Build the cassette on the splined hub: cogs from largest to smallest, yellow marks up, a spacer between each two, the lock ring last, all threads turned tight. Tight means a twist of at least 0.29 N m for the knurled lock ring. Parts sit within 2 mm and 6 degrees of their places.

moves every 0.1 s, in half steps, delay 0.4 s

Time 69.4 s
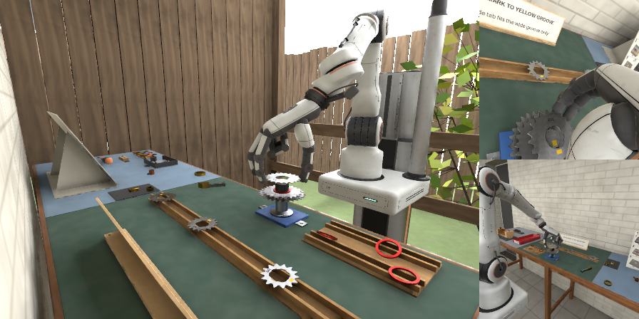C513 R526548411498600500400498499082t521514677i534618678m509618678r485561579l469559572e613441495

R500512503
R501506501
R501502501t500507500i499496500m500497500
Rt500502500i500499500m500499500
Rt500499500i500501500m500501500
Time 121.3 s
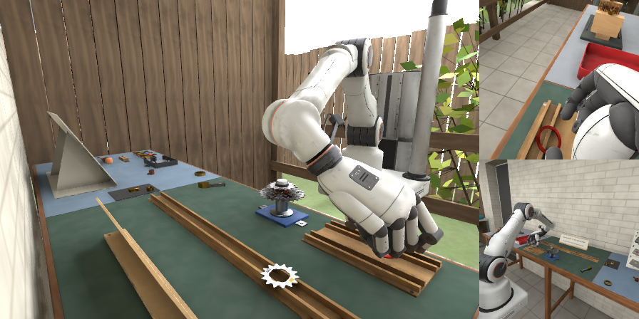C513 R569567363533590527563500423028t523532655i523601656m509562605r486557594l470555585e578472447

R503504506
R506510508
R507516510
R506514508
R504508507
hold
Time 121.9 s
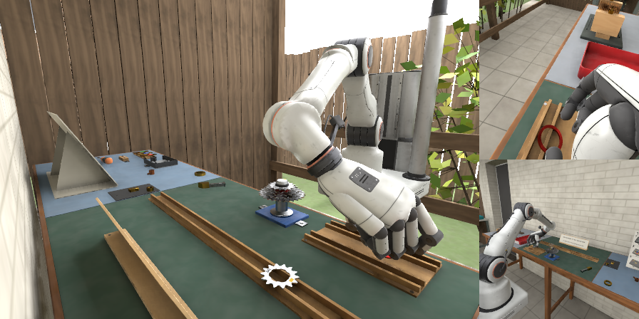C513 R570568364533590527563500422028t523532655i523601656m509562605r486557594l470555585e579472448

hold
hold
hold
hold
R503500503
R504502504
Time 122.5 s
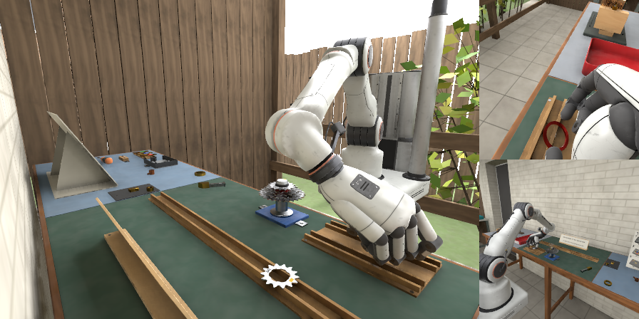C513 R571572365533590527563500422028t523532655i523601656m509562605r486557594l470555585e579472448

R503504506
R501502504
R501502504
R501502504
R500496503
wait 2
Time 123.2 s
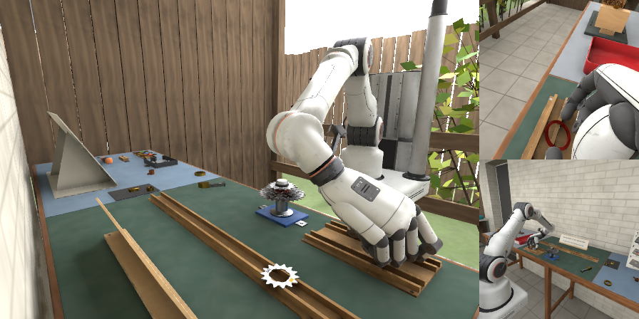C513 R571573365533590527563500422028t523532655i523601656m509562605r486557594l470555585e579472448

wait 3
Ri500499500
Rt501506500i501493501
R501498504t501511500i501489501
Rt500503500i500499500
R501500504t500504498i500499498m500500497r500500497l501501498
Rm500500495r500500496l501501496
Rr500500496
Rm500500495r500500496l501501496
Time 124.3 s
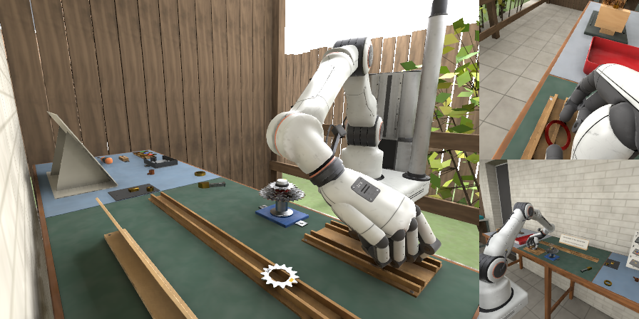C513 R571573365533590527563500422020t524537655i524595657m509562605r486557594l470555585e579472448

Rm500500496r500500496l501501497
Rm500500496r500501496l500501497
Rm501500496r500501496l500501497
Rm501500496r500501496l500501497
hold
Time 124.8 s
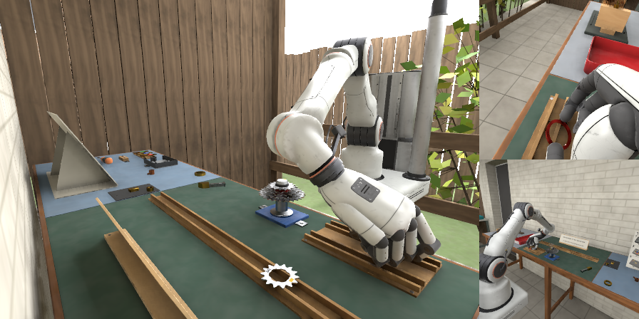C513 R571573366533590527563500422020t524538654i524596655m509562600r486557589l470556580e579472448

Rm500501497r499502498l500501498
hold
hold
hold
hold
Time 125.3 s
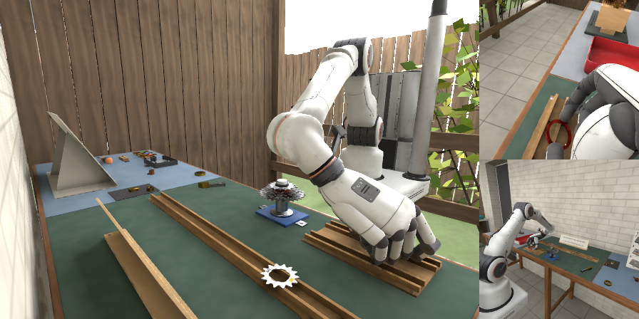C513 R571573366533590527563500422020t524538654i524596655m510562593r486559583l469558575e579472448

R500492503
R501490501
R500486503
R499482504500502500500
R490468513499508501500
R482452524496514504500
R466434540494524509500
R454430553493532510500
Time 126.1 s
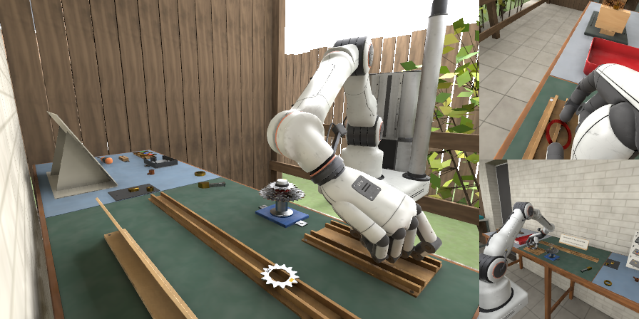C513 R571572366533590527563500423021t524538654i524596656m509563591r486560582l469559574e579471448

R448432561493534513500
R445438564494534514500
R445452564496534516500
R445472564497534517500
R445486564499534518500
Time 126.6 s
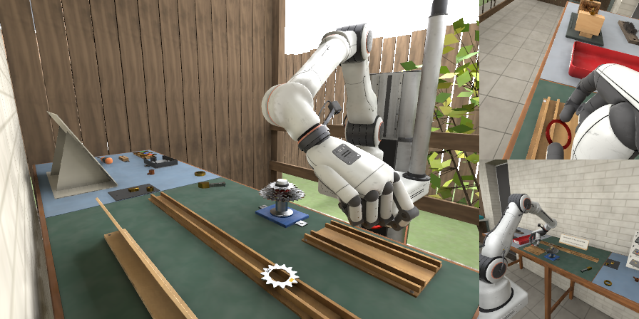C513 R564559373532593517548500412021t524538654i524596656m509563591r486560582l469559574e583459462

R447494563499532518500
R445496564499534518500
R444496563500534520500
R445496561503534520500
R448498558504534518500
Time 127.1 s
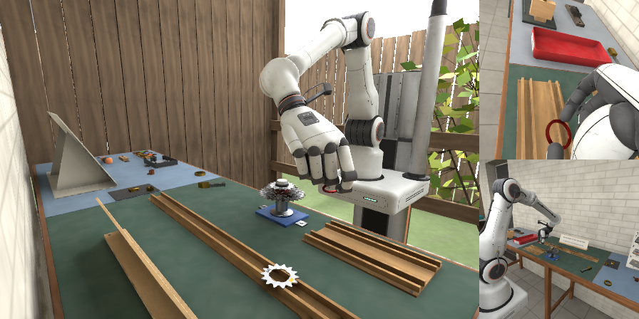C513 R549549389522598503516500401021t524538654i524596656m509563591r486560582l469559574e595446482

R456498550504530516500
R462498541503526511500
R475500526503518508500
R487502513504510504500
R496500504
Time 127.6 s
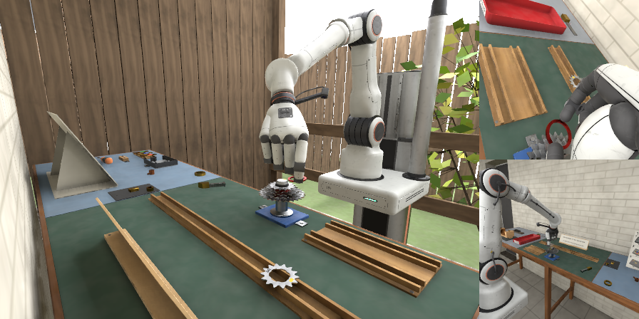C513 R532549406506600499483500401021t524538654i524596656m509563591r486560582l469559574e606442495

hold
hold
hold
hold
hold
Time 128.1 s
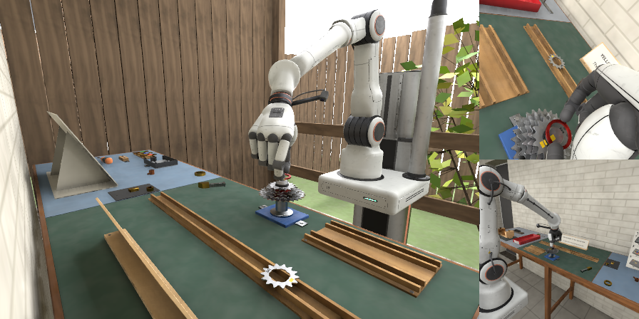C513 R526550412501600500468500405021t524538654i524596656m509563591r486560582l469559574e609442497

hold
hold
R501498501
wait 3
R500498500
R500502500
R499506501
R499510501
R500512500
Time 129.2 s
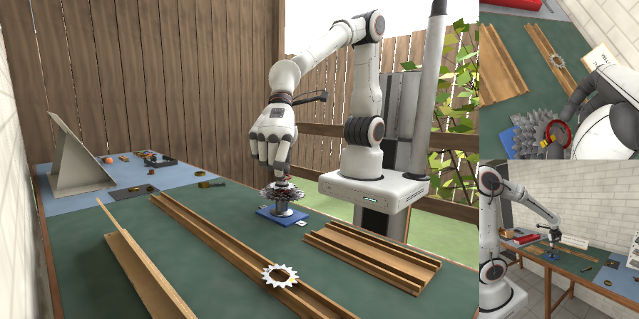C513 R526550412500600500469500405021t524538654i524596656m509563591r486560582l469559574e609442497

R501512501
R501508501
R501504501i500498500r500500499
Rt500501500i500499500
Rt500499500i500501500r500500501
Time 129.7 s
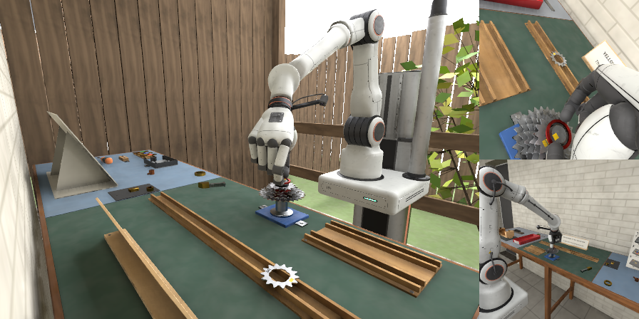C513 R526553412500600500469501405021t524538654i524596656m509563591r486560582l469559574e608442496

Rt500498500i500502500r500500501
Rt500497500i500503500
Rt500495500i500503500m500499506r500499503l501498503
R499498501m500500509l500498505
Rm500499510r500496505l500499505
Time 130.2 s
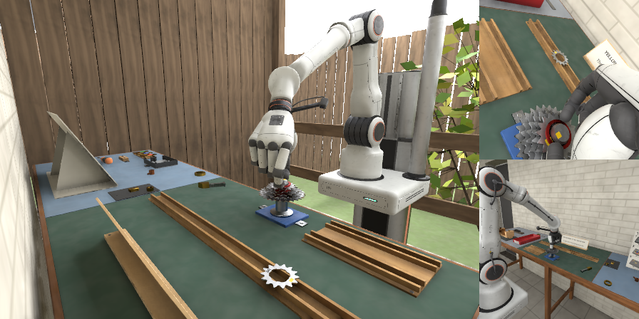C513 R526554412500600500469500405021t524538654i524597656m509563591r486560582l469559574e607442496

Ri500501500m499500507r500497505l500500504
R501496501m499500505r500498505l500500504
R501494501
R501484501r500501502l501500502
R501474501i499500500m500500501r500501502l501499501
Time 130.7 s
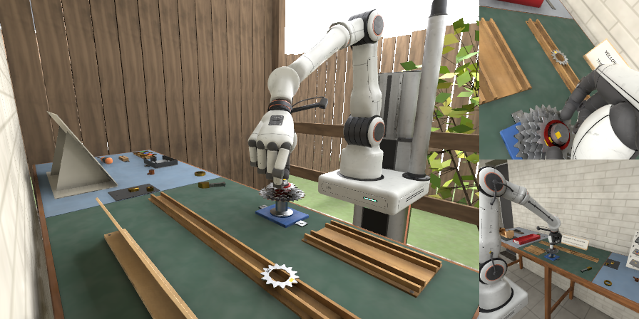C513 R526555412500600500469501405027t524532654i524600656m509562601r486556587l469557579e607442496

R501460501r500501502l501499501
R500456503r500501502l500499501
R499470501l501499501
R500488500
hold
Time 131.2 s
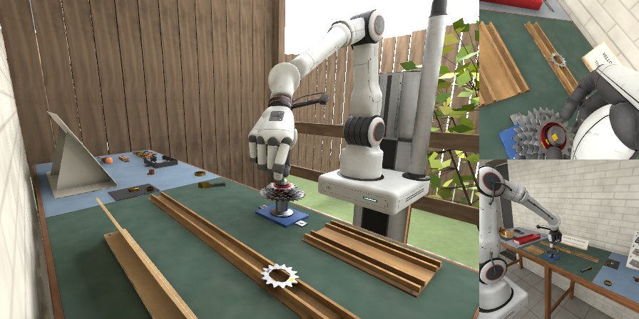C513 R526550412500600500469500405028t524532654i523601656m508562605r486556592l470556583e609442497

hold
Ri500501501
Rt500497506i500506508m500500506
Rt500485517i501520519m499507532
Rt502472522i506536520m498539561
Rt500463514i509537510m499575561
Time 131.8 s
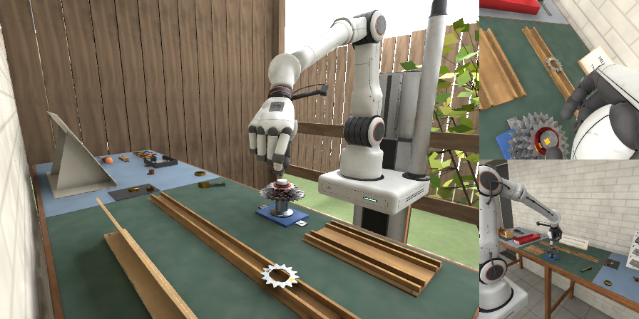C513 R526546412500600500469500405028t524532654i523601656m508562605r486557594l470555584e610441498

Rt499468504i508520503m500569536
Rt497481498i505505500m503543510
Ri502503499m502520500
Ri501504499
hold
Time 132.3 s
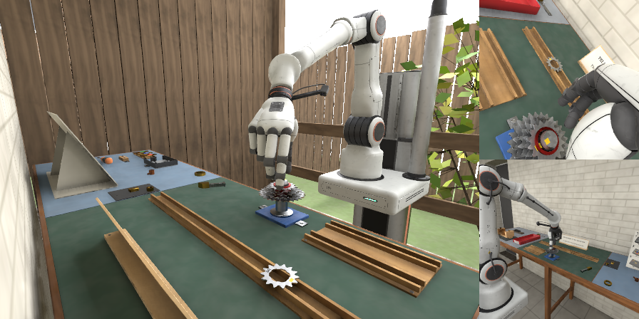C513 R526546412500600500469501405112t524497677i530643678m506617675r486557594l470555584e610441498

Rt499507502i500496501m500498500
R500492497499502501500t500514502i500488501m500492500
R500486492499506501500t500517501i500486501m500488500
R497486472500512500500t500512500i500489500m500488500
R494492449500518500500t500510500i500489500m500488500
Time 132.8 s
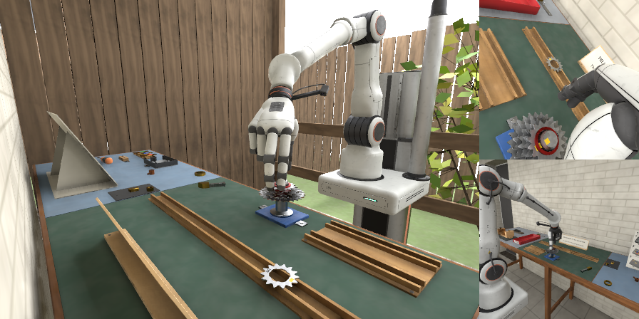C513 R526546412500600500469500405136t522484675i533649677m509648678r486557594l470555584e610441498

R490496428500524500500t500511500i500489500m500488500
R488496415499528501500t500513500i500489500m500488500
R487496408497528503500t500511500i500489500m500488500
R488496407497528503500t500508500i500490500m500488500
R490498408497528503500t500504500i500498500m500497500r500500499
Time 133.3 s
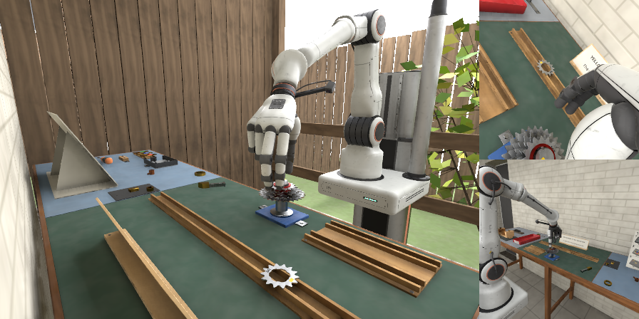C513 R525545403500600500458501409103t522505677i533628678m509631678r486557594l470555584e609442497

R488504407496528504500t500498500i500499500m500499500r499500500
R488518407497528503500t500498500i500499500m500499500r499500500
R488532410497528503500t500510499i500493499m500493499r500501498l500501498
R488544412497528503500t500501500i500499500m500499500r501500500l500500501
R488552415497526503500t500505500i500497500m500497500l500500501
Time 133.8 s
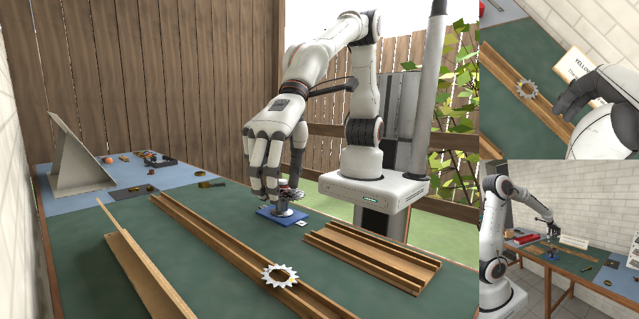C513 R521545378500600500435500424075t522519677i533615678m509616678r486557593l470555584e601445484

R488552424497526506500t500497500i500502500m500501500r500500501
R490548436497524506500
R494532458497516503500m500501500
R496516479499510501500
R497502494
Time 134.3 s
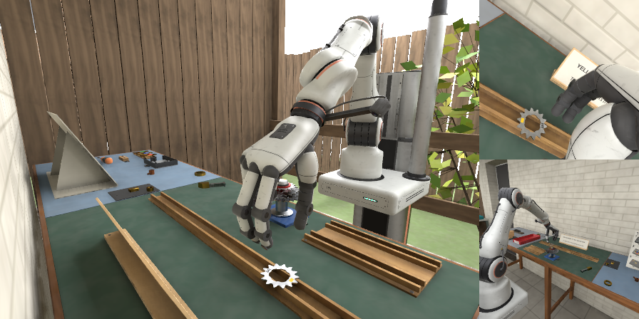C513 R517556353499600499418499443068t522522677i533611678m509612678r486557593l470555585e593454463

hold
hold
R500500503t500502500i500499500m500499500
R499502504
R499508504t500506500i500497500m500498500r500500497l501500497
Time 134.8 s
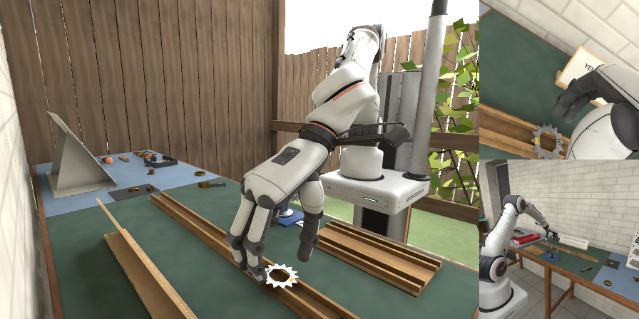C513 R516563344497600499412497453071t522521676i533613678m509613678r486557594l470555585e590463452

R499514504t500501500i501500500m501500500r499500500l501500500
R500518503t500504500i500498500m500498500r500500499l500500499
R500516503t500498500i500499500m500499500r500500502l500500501
R500510503
R500504503t499501500i500498500m500498500
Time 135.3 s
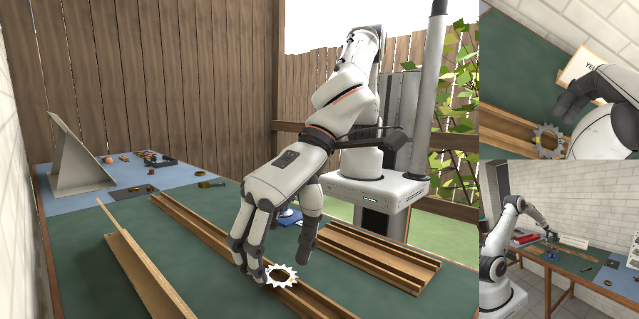C513 R516566345497600498412497453065t522524676i533611678m509611678r486557592l470556583e590463451

Rt500504500i500496500m500496500
Ri500496500m500496500
Rt500504500i500496500m500496500
Rt500504500i500496500m500496500
Rt500499500i500496500m500500501
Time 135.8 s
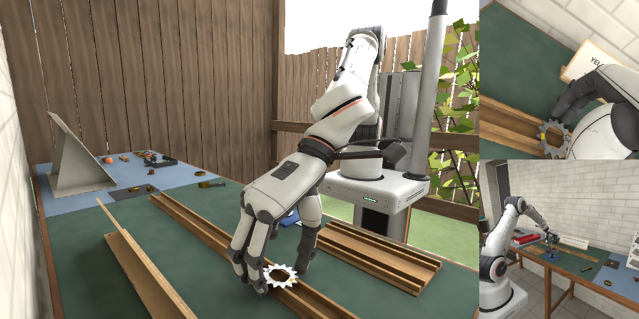C513 R516569345497600498412497453064t521524676i533609678m509609678r486557594l470555584e589464450

Rt500501500i500501500m500499500
Rt500506499i500499500m500498499r500501497l501500498
Rr500500496l501501496
R500492503t500507499i500497499m500497499r500500496
R500484503r500500496l501501496
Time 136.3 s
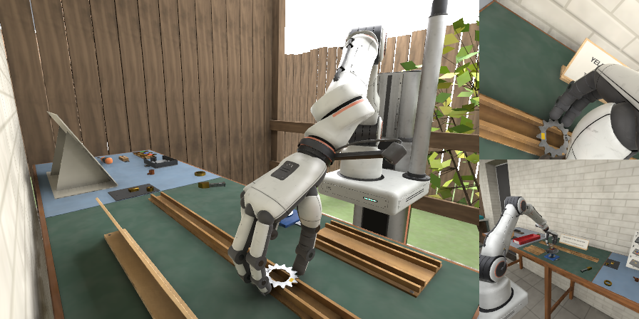C513 R516569345497600498412497453057t521527677i534604678m509606678r486557594l470555584e589464450

R501466507499496501500r500500496l500501497
R502448516499490501500r500501496l500501497
R506436537500478500500i499497500r500501496l500501497
R509432557501466499500
R509436568500462500500r499501497l500501497
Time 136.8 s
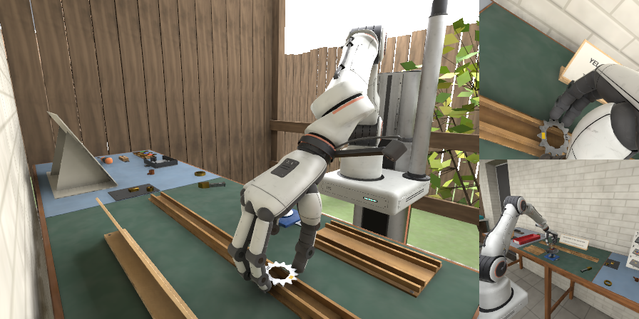C513 R516567345497600498412497452055t521529676i534604677m509605678r486557588l470557579e589464451

R507446569499464499500
R509456568500466497500r499502498
R509464565500468497500
R510474564501468499500
R509482565501468499500
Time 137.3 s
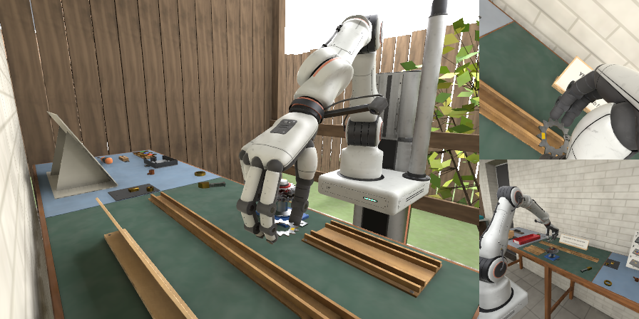C513 R518551357496600497428495431055t521529676i533604678m509605678r486558583l469558575e593453465

R509488568500466497500
R509494568500466497500
R509496571500464497500
R512496576500460497500
R512496585501456499500
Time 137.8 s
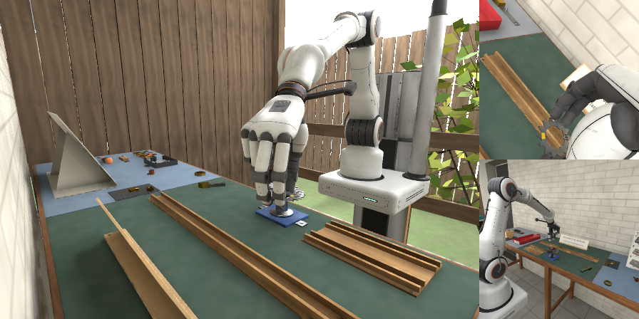C513 R520544375497600497452496412055t521529676i533604678m509605678r485560582l469559574e598446480

R515498593503452497500
R513500595501450496500
R510504583501452496500
R507508564503462497500
R506512537503478497500
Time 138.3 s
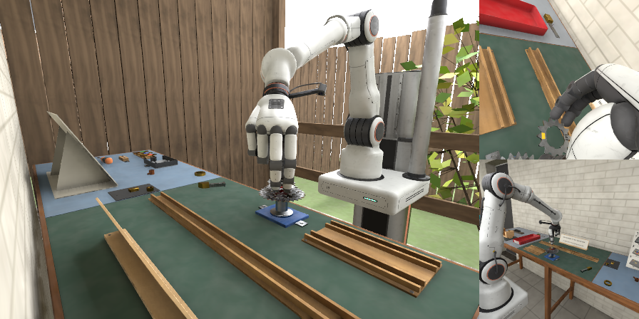C513 R523544395497600496488496401055t521529676i533604678m509605678r485560582l469559574e600444489

R504512518503488497500
hold
R500500503
hold
hold
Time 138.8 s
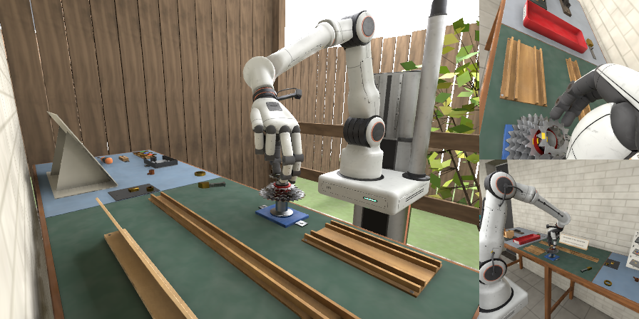C513 R526546412499600495522496403055t521529676i533604678m509605678r485560582l469559574e598444492

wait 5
R501500501
R500502500
R500506500
R501508501500502500500
R501508501
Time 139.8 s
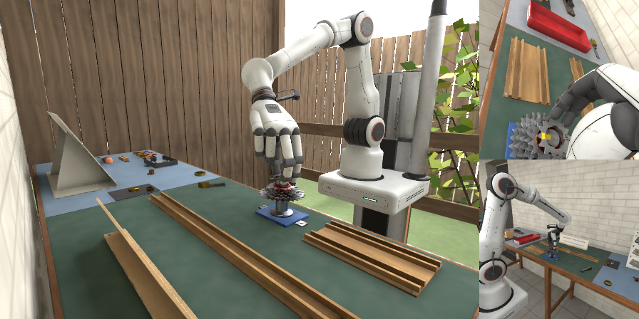C513 R526547412500600497523497403055t521529676i533604678m509605678r485560582l469559574e597444492

R501504501t501504500i500498500m500498500
Rt500501500i500499500m500499500
R501498501t500499500i500501500m500501500
Rt500499500
Rt500498500i500502500m500502500
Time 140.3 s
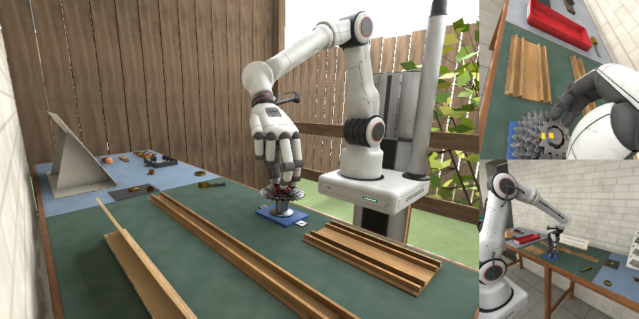C513 R526550412500600497522497402055t521529676i533604678m509605678r485560582l469559574e596444491

Rt500498500i500503500m500503500
Rt500497500i500503500m500503500
Rt500497500i500503500r500498503l500499502
Rm500501500r501496505
Rr500498509l501496505
Rl501497505
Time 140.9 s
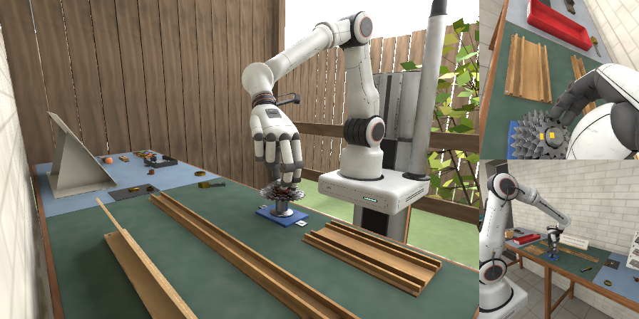C513 R526550412500600497522497402060t521526677i533607678m509608678r485560582l469559574e596444491

R501492501r500501505l501498505
R501484501r500500503
R501476501l501500503
R501472501r500500502
hold
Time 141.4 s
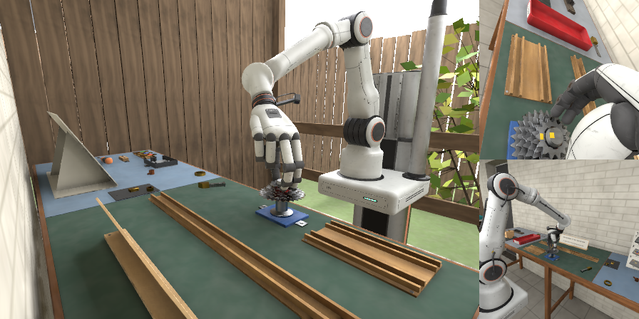C513 R526550412500600497522497402065t521523677i533609678m509610678r486557590l469555579e596444491

R500492503l500501502
hold
hold
Ri500501500
Rt500495501i499506502m500494497
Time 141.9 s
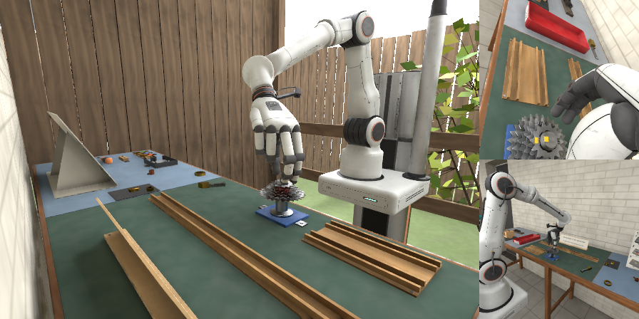C513 R526546412500600497522497402065t521523677i533609678m509610678r486557594l470555583e598444492

Rt500484502i496519503m498472482
Rt501476501i494525501m498460460
Rt500469498i492528497m500462441
Ri492519496m501482451
Rt500487497i497511497m501495477
Ri497503499m501498491
Rm501499495
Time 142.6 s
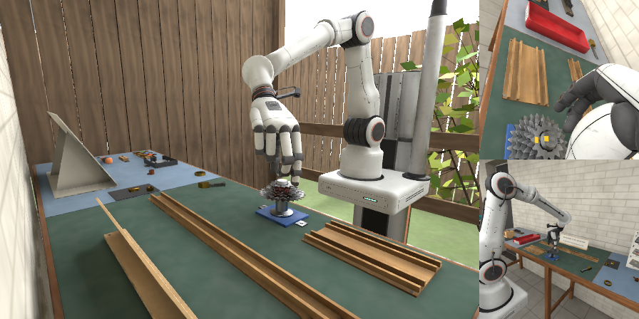C513 R526546412500600497522497402076t521508678i530629681m507581657r486557594l470556585e598444492

hold
Rt500504501i499494501m500501498
R499494504t500512502i500488502
R494490511500502500500t500517501i500484501
R482488530500506500500t500514500i500487500
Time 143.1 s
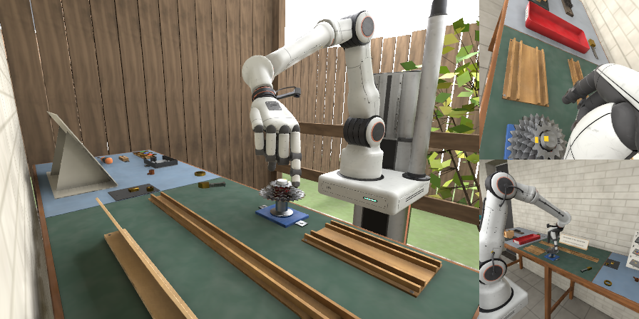C513 R526546412500600497522497402098t521485675i522648676m509561608r486557594l470556585e598444492

R466492551500508500500t500510500i500489500
R451496570500510500500t500511500i500488500
R442498581500512500500t500514500i500487500
R440498589501512501500t500512500i500488498
R438498591503512500500t500509498i500488488
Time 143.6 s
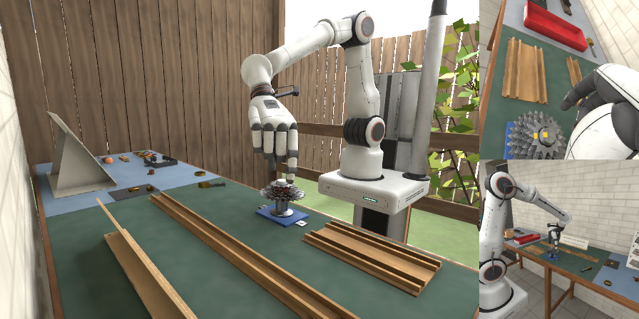C513 R524544415500600497520497402073t521502677i521630678m509562606r486557594l470556585e598444493

R440498587503514500500t500509492i501488481
R438498588503514500500t500510485i500496491
R441498588504512501500t501507486i501498493
R438496588504512501500t500503492
R440496587503512500500t502508494i502492494
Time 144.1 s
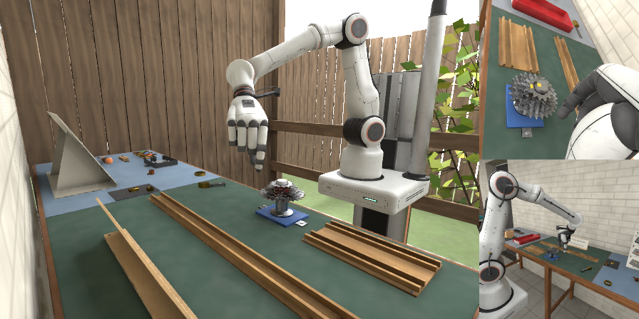C513 R509544437500600496509496400046t521519676i522610674m509562606r486557594l470556585e594444497

R440498587503512500500t501502496i501499497
R438498588504514501500t501499498i500501501
R440498587504514501500t500497500i499504502
R441496585501512501500t499499500
R440498587501512501500t499500500
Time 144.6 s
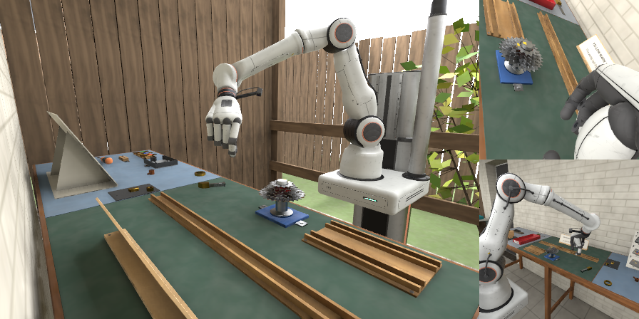C513 R492544461500600497497497400030t523531660i523601658m509562606r486557594l470556585e585447501

R440504587504512501500
R441512585504512501500
R443528584501514501500
R445544578501512501500
R451560570501512501500
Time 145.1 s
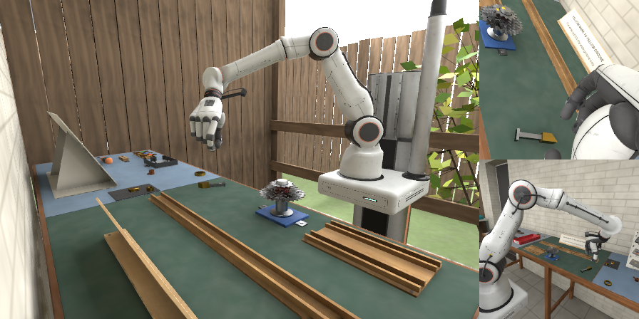C513 R475544485500600498484498401031t523531657i523603659m509562606r486557594l470556585e574453508

R461566557503510503500
R475566537503506503500
R489560517503504503500
R499542501
R500522497
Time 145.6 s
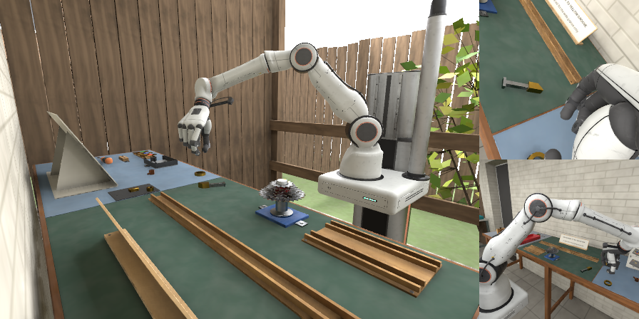C513 R459554507501600499473499404031t522530658i523603659m509562606r486557594l470556585e560464517

R501506496
R503500497
hold
hold
hold
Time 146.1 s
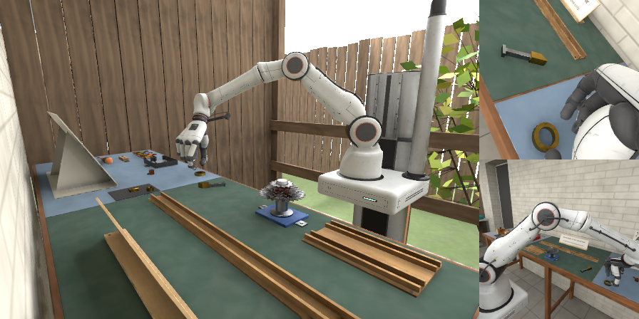C513 R455569513500600500469500405031t522530658i523603659m509562606r486557594l470556585e555469520

hold
R504496499
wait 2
R504496499t500501498i500499498
hold
R506498497
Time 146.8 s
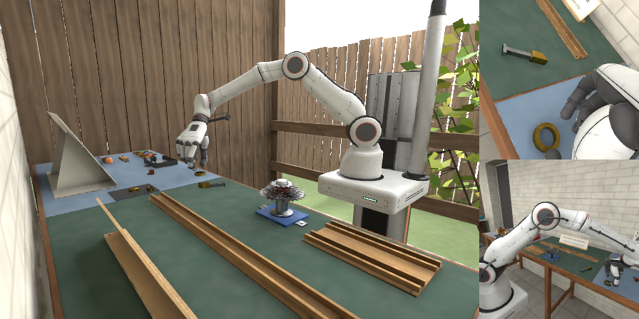C513 R456569513500600500470500405031t522530658i523603659m509562606r486557594l470556585e555469520

R507502499
R507510499
R506518500
R504524499
R503522500
R501514499
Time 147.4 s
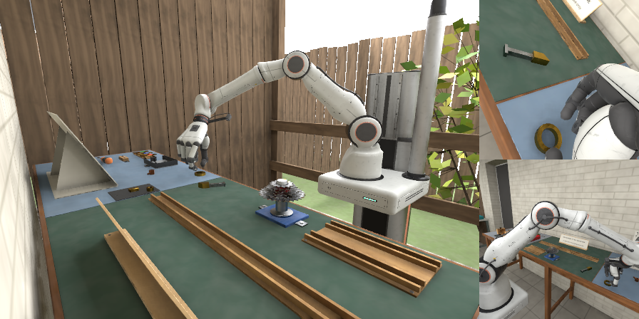C513 R456570512500600500470500405029t523531656i523602657m509562606r486557594l470556585e555468520

R501504499500500500500
R503498500
R503498500
Rt501502499i501497499
Rt502508499i501495499
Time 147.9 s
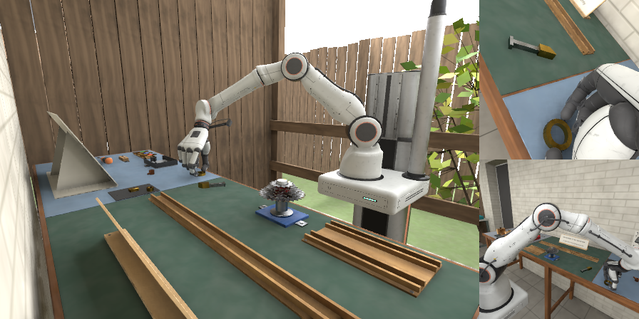C513 R457576512500600500470500405029t523531656i523602657m509562606r486557594l470556585e554470520

Rt502509499
Rt500502499i500495500
Ri500499500l500500499
Rt500502499i501496499m500500497r500500497l500500497
Rt501506498i501495498m500499495r500500496l501500496
Rr500500496l501501496
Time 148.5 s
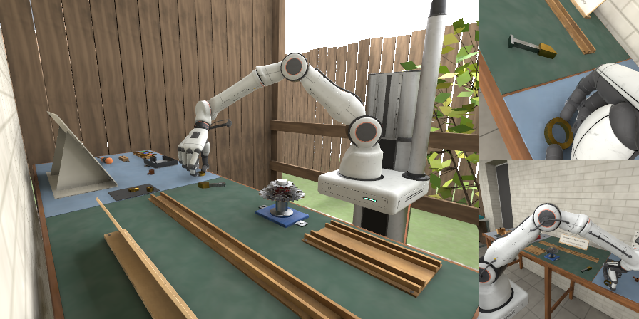C513 R457576512500600500470500405022t524537655i524599656m509562606r486557594l470556585e554470520

R503494500t500507498i500494498m500500495r500500496l501501496
R503490500t500506499m500500495r500500496l501501496
R503482500r500501496
R503462497500498500500m500500496r500501496l500501497
R506444491500496500500m501500496r500501496l500501497
